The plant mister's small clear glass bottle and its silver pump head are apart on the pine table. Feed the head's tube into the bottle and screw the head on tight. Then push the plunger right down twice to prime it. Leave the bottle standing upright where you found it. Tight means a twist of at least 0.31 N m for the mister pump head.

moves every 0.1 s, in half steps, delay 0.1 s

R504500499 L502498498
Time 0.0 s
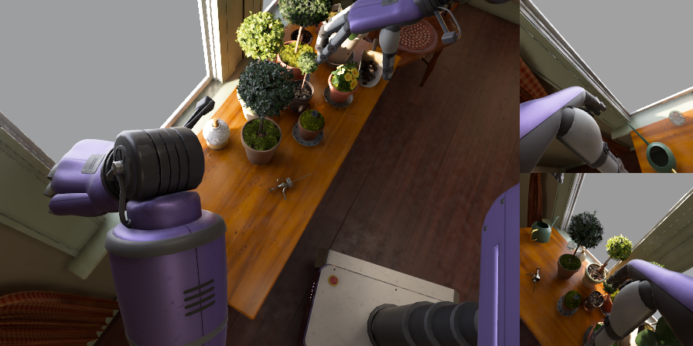C565 R579691430500600500405500531168t526481716i537682718m507683719r478684713l451681680e734614446 L440671315500600500595500470168t526518716i537318718m507317719r478316713l451319680e499655200

hold
Li501500500m501500500r500518502l500504502
Li503500500m502500500r501572489l503539511
Li504500500m503500500r503602448l510593492
Lm503500500r504585407l513605443
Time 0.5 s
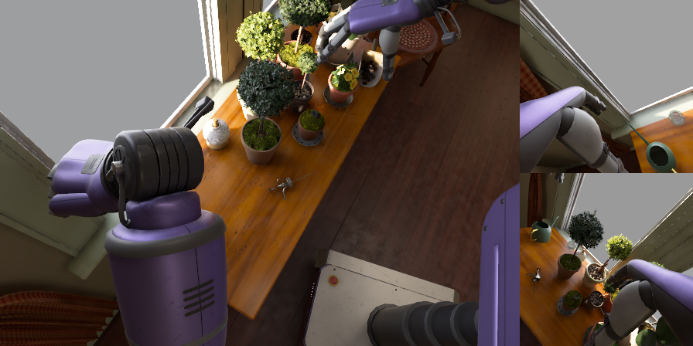C565 R579691429500600500405500531168t526481716i537682718m507683719r478684713l451681680e734614446 L440671315500600500595500470168t526518716i539318718m508317719r478369709l453346690e499655200

Lr503538420l509565421
Lr501506459l502517439
Ll500499478
Lr501500497l502500496
Ri499500500m500497500 Ll501500497
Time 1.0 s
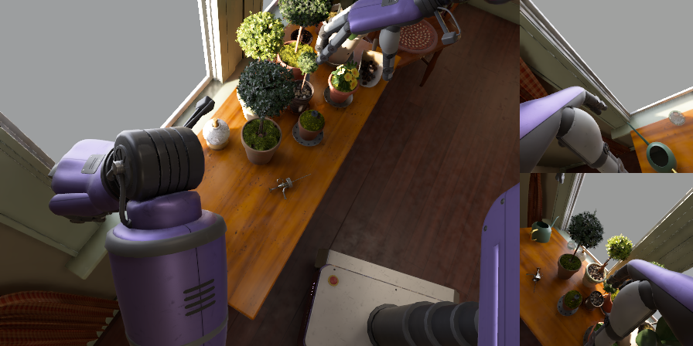C565 R579691429500600500405500531168t526481716i537682718m507683719r478684713l451681680e734614446 L440671315500600500595500470168t526519716i541318718m511317719r482430617l462434609e499655200

Ri496500500m500466497r500482502l500496502 Lr500500499l501500497
Ri493500499m501423474r501428488l503461511
Ri492500499m503407433r503398448l510407492 Ll501499498
Ri494501499m503434426r504415408l513395443
Rm503474448r503463421l509435421
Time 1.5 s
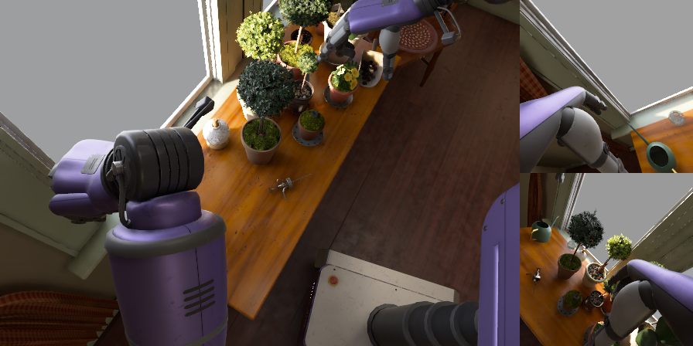C565 R579691429500600500405500531128t526481716i529682717m509589670r479589679l457606684e734614446 L440671315500600500595500470168t526519716i541318718m511317719r483430616l463433606e499655200

Ri499500500m501494480r502494459l502483439 Ll500499499
Rm501499489l500501478 Ll500499499
Rm500500493r501500497l501500496
Rr500500498l501500497
R503500496t500506501i500486502l500502495 L504500501t500494502i501510501m500507500
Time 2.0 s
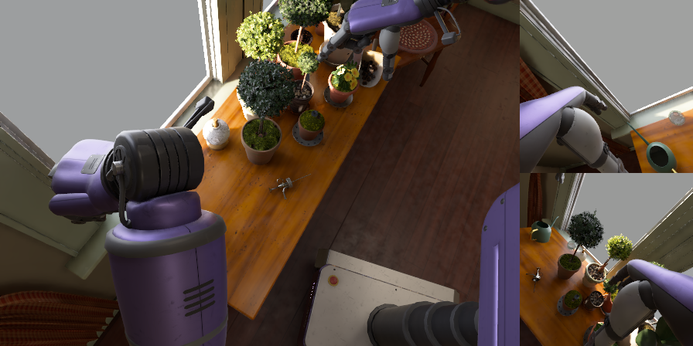C565 R579691429500600500405500531122t526481716i527683717m511576631r483570617l463566610e734614446 L440671315500600500595500470168t526519716i541318718m511317719r482430616l463432605e499655200

R503506486499502496500t500512501i500481502 L505508507502502498500t500488502i501515501m500512500e502504502
R503514474500506490500t500512501i500484501 L503520515505504497500t500489501i500513500m500512500e500504498
R502520462499508485500t500513500i500488500 L500528520507504497500t500489500i500511500m500512500e500508498
R501522457499508484500t500513500i500487500 L501532525509504496500t500491499i500512500m500512500e502516502
R502522462499506484500t500513500i500487500 L503528525509504496500t500489500i500512500m500512500
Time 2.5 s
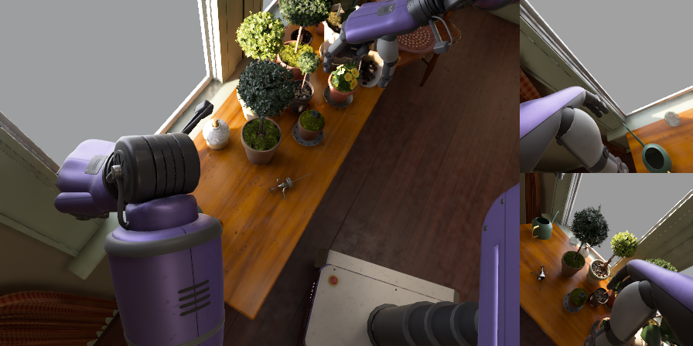C565 R579695423507600498407508536093t527498718i527659719m511576630r483570616l462568605e727619452 L440676319502600503594499467142t527504718i541337719m511334719r482430616l463432605e499655199

R503520466499506485500t500513500i500487500 L504526521509504498500t500488500i500512500m500512500
R503520468499504487500t500512500i500487500 L504524519509504498500t500488500i500512500m500512500
R503520466497504485500t500512500i500488500 L504526519507502497500t500489500i500505500m500512500
R502524462497506483500t500511500i500488500e345656529 L503528523507504497500t500490500i500504500m500505500
R501528457498508479500t500511500i500488500e338636521 L502536529509504496500t500496500i500502500m500504500
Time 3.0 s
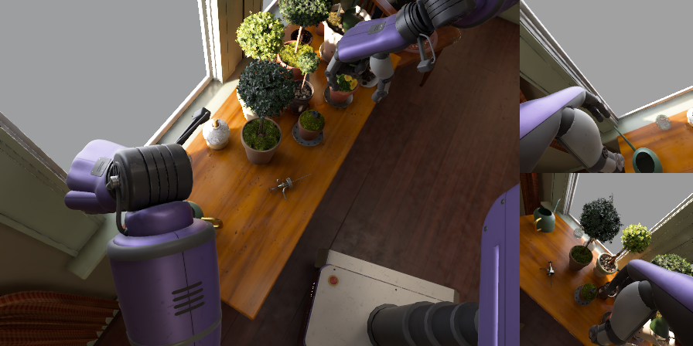C565 R580700413519598495411519542063t527518718i527638719m511576630r483570615l462568605e705642462 L440683326506599509593498463106t527486718i541354719m511353719r482430616l463432605e499660199

R498528449498508479500t500510500i500488500e335608508 L502540531511504496500t500497500
R496530442501508478500t500510500i499495500e338582503 L502542531513506497500r500500499l500500499
R492534439501510478500t500510500i499496500e344558496 L503544535513506495500r500499500
R484534441503512484500t500510500i500497500e359536491 L502548537513506495500t500497500i500502500m500502500r500500499
R475532444506514491500t500501500m500500499l501500499e372520488 L502550537513506495500t500499500i500501500m500501500r500500501l501500500
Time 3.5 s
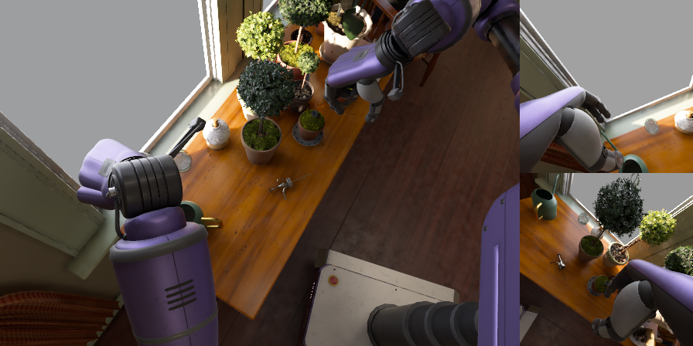C565 R579709398534594491421534552041t526534718i526626720m511576630r483570615l462568605e673662465 L441695336512598518590497457100t527481718i541356719m511355719r483430615l462432604e501669201

R466532448508516500500t501508499i501487498m500500496r500500497l501501497e381508481 L502548537513506497500
R459532451511516506500t500503500i500498500m500501500r499500500l501500500e393500482 L502548537513504497500i500499500
R455534454512516509500t500512499i500493499m500500498r500500498l500500498e396498478 L502548539513504497500
R455534454514518511500t499500501i499505501m500500503r500500502l500500501e395486474 L502550537515506497500
R453534453514518511500m500500502e394470470 L502548539515506497500
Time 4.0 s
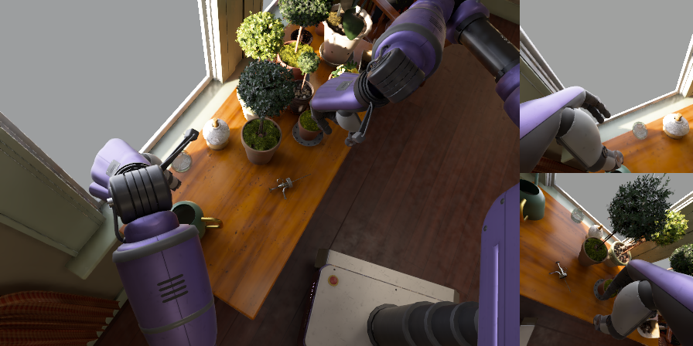C565 R568719385531595495431526568027t527545717i527619719m511576628r483570614l463568603e644662461 L441710348519594526587496451098t527480718i541356719m511356719r483430616l463432604e504679204

R455532452514518511500e393458465 L502550537515504495500
R455532454512518511500t500498500e396458460 L502548539515504497500
R455532454512518513500e398458452 L502550537513504497500
R453532453512518513500e395454443 L502548537513504497500
R455532454514516511500e395460435 L502550537513502497500
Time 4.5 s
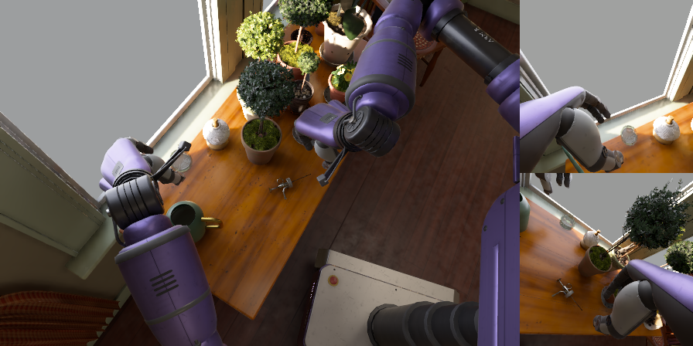C565 R554730373522598504444509582033t526541718i527623720m511576630r483570616l463569604e615651450 L441723359528590535583496444098t527480718i541356719m511356719r483430616l463432604e509687210

R455532454514518511500e397462427 L502550537515502497500
R455530454512518511500e404466423 L502546537515502497500
R458530456511516508500e416476423 L505548534513502499500e515502538
R463524464509512508500e429478428 L504538531510502500500e513490533
R474520470507510508500e449476442 L502526521508500500500e510488533
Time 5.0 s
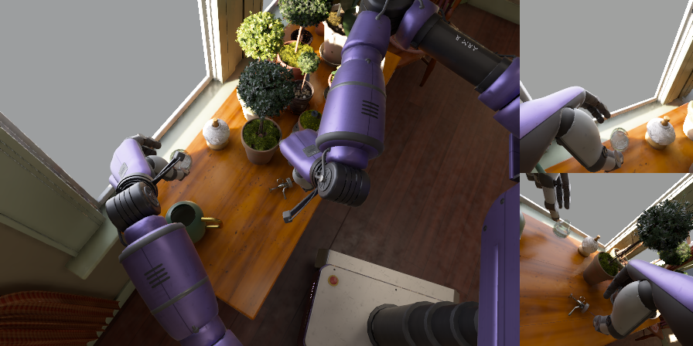C565 R540739362515598514459493591033t526540718i527623720m511576630r483570616l463569604e587640430 L442737371535584542579498438098t527480718i541356719m511356719r483430616l463432604e513691217

R484510480503506505500e467476460 L503514513e510490529
R494502491e487488483 L501504504504496503500e508494522
L504496499
hold
hold
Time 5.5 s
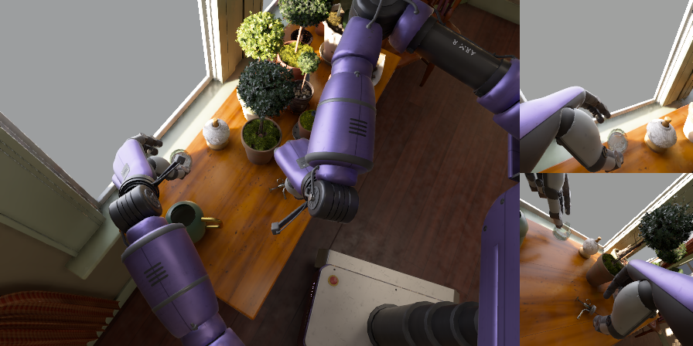C565 R537741359513598516463490592033t526540718i527623720m511576630r483570616l463569604e579635420 L442740373535582545579500439098t527480718i541356719m511356719r483430616l463432604e514691218

R502498498500500502500
L502496498
L504492499
hold
L505494497
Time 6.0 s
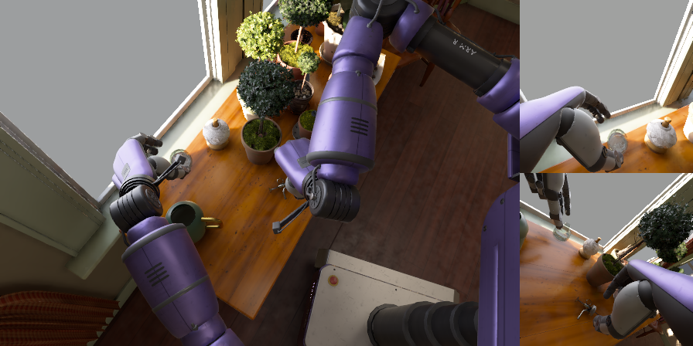C565 R537741359512598516463490592033t526540718i527623720m511576630r483570616l463569604e579635420 L442740373535582545579500439098t527480718i541356719m511356719r483430616l463432604e513691218

hold
hold
R504510501e497502495 L504508501e508482532
R503522505e493496492 L507522506e506478532
R502536509e492490488 L511534508e506482532
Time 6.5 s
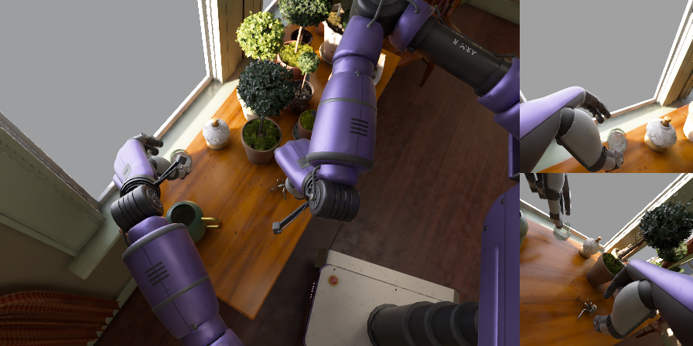C565 R537743360512598516463489592033t526540718i527623720m511576630r483570616l463569604e579635420 L442742374535582545579500438098t527480718i541356719m511356719r483430616l463432604e513690218

R500544510e489486485 L511542508e509490535
R500546510500500500500e489488483 L512542511e512492539
R502542511e492504490 L516538513502498500500e513492544
R504536511e496518499 L516530513e513490544
R504530509 L514524511500498500500e515486544
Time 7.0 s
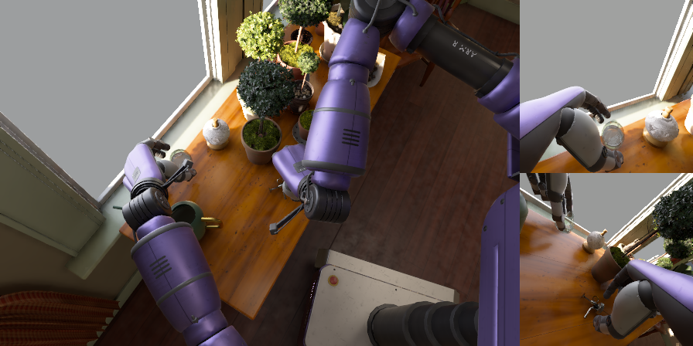C565 R537756363513598516463489592033t526540718i527623720m511576630r483570616l463569604e577631417 L445754378536582545578499438098t527480718i541356719m511356719r483430616l463432604e514689220

R505522507 L513514507e514486542
R503516505 L509508504e516490540
R504512503
R504510503
L503496496500500502500
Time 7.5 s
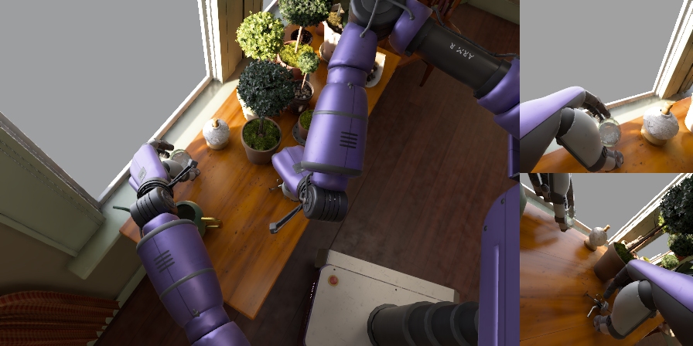C565 R537761364512598516463490592033t526541718i527623720m511576630r483570616l463569604e577635418 L447758380536581545579499438098t527480718i541356719m511356719r483430616l463432604e514687222

hold
Rt501500500
hold
Rt501504500i499495500 L505492497t500496500i500504500m500504500
Rt501512500i500488500 Lt500488500i500512500m500512500
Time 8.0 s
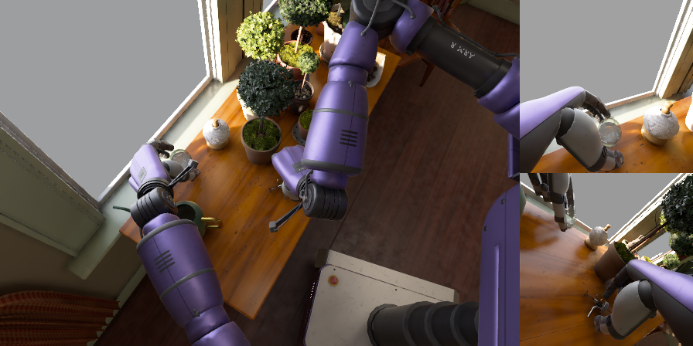C565 R537761365513598514463491593033t526541717i527623720m511576630r483570616l463569604e578635419 L447758380536582545579500438098t527480718i541356719m511356719r483430616l463432604e514687222

Ri500487500 Li500512500m500512500
Rt501512500i501486500 Lt499489500i500512500m500512500
Rt501511500i500494500 Lt499491500i500512500m500512500
Rt501511500i500493500 Lt500491500i500501500m500511500
Rt502510497i501489496m500500498r500500498l501500498 Lt500502500i500501500m500501500
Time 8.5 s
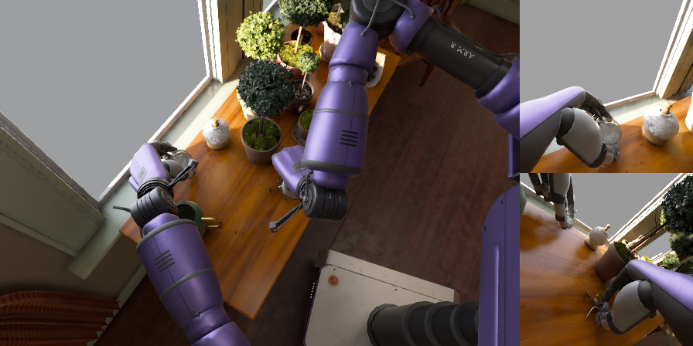C565 R537761364513598514463491593015t525551718i527608720m511576630r483570616l463569604e578635419 L447758380536582545579500438066t526466718i542373720m511374720r483430616l463432604e514687222

Rt503519493i503477492m500499494r500500495l501501496 Lt501490498i499505499m500503498r500500497l500499498
Rt504524491i505473490r500500495l501501495 Lt502478496i499512498m500509496r500500495l501499495
Rt504528492m500500494r500500495l501501496 Lt502469493i499515497m500513495r500500495
Rt504529492i504474491m500500494r500500495l501501496 Lt502471494m500513496r500500495l501499496
Ri504474490m500500494r500501495l501501496 Lt502469494i498516497m500515496r500499495l501499496
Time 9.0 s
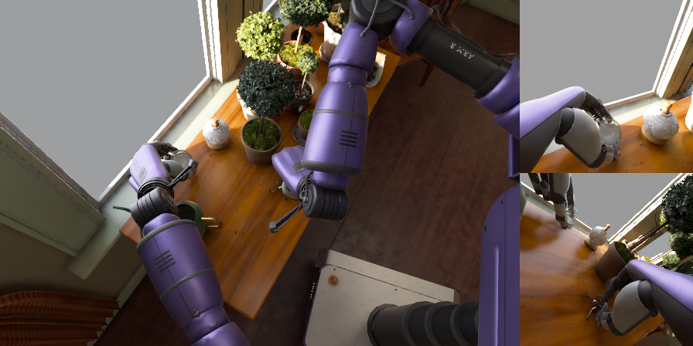C565 R537761365513598515463491593013t525551717i528605719m511576623r483570609l463570598e578635419 L447758380536582545579500438064t526464717i542374719m511375719r483430611l463431600e514687222

Rm500500495r500501495l500501496 Lt502470494r500499495l501499496
Rt505529491m500500495r499501495l500501496 Lr500499495l501499496
Rm500500495r499501495l500501496 Lr500499495l500499496
Rm500500495r499501496l500501496
Rm500501495r500502497l500501497 Lr499499496l500499496
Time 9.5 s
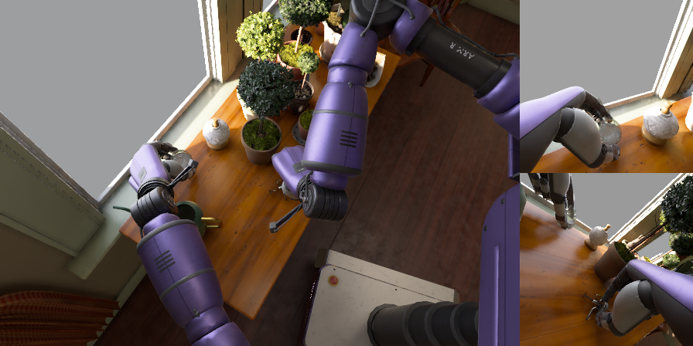C565 R537761365513598515463491593013t525551717i528605719m511576614r483571601l462572592e578635419 L447758380536582545579500438063t526464717i542375719m511375719r483429603l463429593e514687222

Lr499498496l500499497
Rm500502498r500503498l500501499 L502494498
Lr499498498l500499499
L503494496r499497498
hold
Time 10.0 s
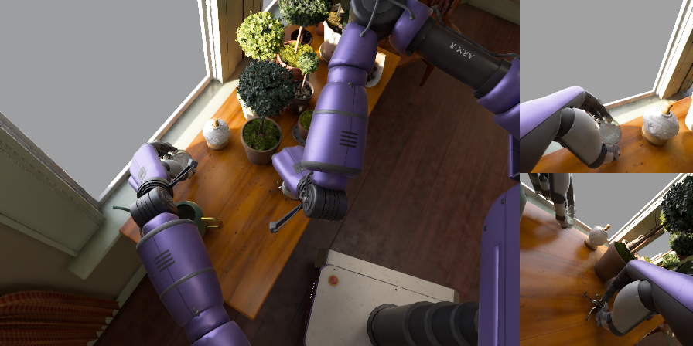C565 R537761365513598515463491593014t525551717i528605719m512579610r483574598l461573589e578635419 L447758380536582545579500438063t526464717i542375719m511375719r482427599l462427589e514687222

hold
R505490497 L506476493e505486524
R506472491 L506456489e496478509
R508450481t505530491r499501499 L505428485502500500500e490474500
R508434473500498502500e496468489 L510412482502502498500e488472498
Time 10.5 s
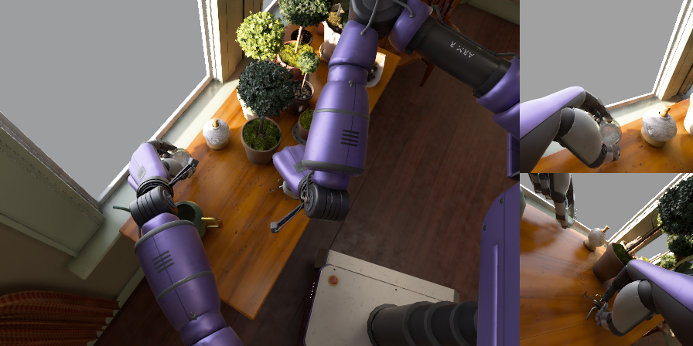C565 R538757364512598515463490593014t525551717i528605719m512579610r483575598l461573589e577634418 L447753379535582546579500439063t526464717i542375719m511375719r482425598l461427589e511685219

R501432467497498504500e496438481 L510400480501502496500e489466496
R494436458492496507500e498432479 L511396478501502496500e486464497
R485440446488492510500e504456491 L511396476503504496500e489468496
R480448441483490513500e507480504 L516406471503504495500e490476490
R474456439480490516500e511492508 L525424460504506493500
